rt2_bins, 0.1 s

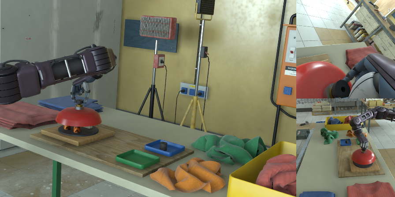R 538 -27 158, 0 0 -100, -43 90 0, 16, tips 12 20 105, 12 60 105, 6 37 62, -8 34 55, -18 33 50. Base. Camera -644 -1061 505, 84 51 -20, 53 -84 7

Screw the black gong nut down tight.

0 128 127 128 128 128 113 255 128 134 126 128 122 126 128 128 126 128 128 127 128 128 126 128 128 128
